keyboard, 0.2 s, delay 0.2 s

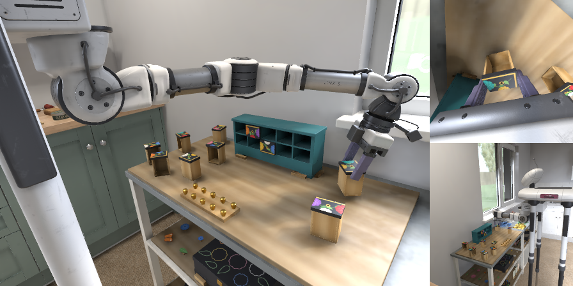R 339 328 576, -30 95 9, -13 5 -99, 59. Base. Camera 427, -3 36 93, 100 8 0

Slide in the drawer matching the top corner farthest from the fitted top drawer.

> a26 r9 s3 i8 q5 l10 x15
